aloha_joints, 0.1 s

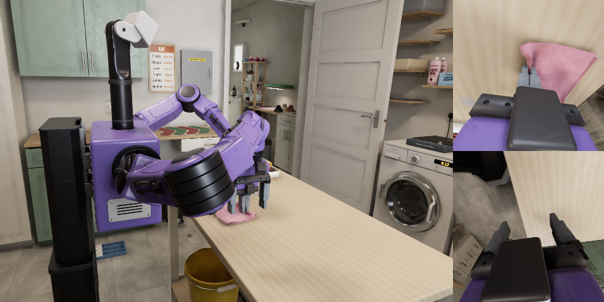R joints 157 75 42 136 -29 -114 0, 340 -264 1012, 0 0 -100, 100 4 0, 85. L joints 123 7 44 97 -37 -61 -4, 470 25 855, 0 0 -100, -99 -12 0, 5. Torso joints 697. Base. Camera -8 -959 1357, 37 90 -24, 93 -37 2
[2.153, 0.123, 0.775, 1.696, -0.646, -1.058, -0.062, 0.06, 2.749, 1.304, 0.741, 2.371, -0.504, -1.985, 0.004, 0.91, 0.697, 0.000, 0.000, 0.000]

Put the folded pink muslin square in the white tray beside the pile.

[2.150, 0.122, 0.771, 1.700, -0.651, -1.051, -0.063, 0.00, 2.748, 1.302, 0.742, 2.369, -0.504, -1.984, 0.002, 0.91, 0.697, 0.000, 0.000, 0.000]
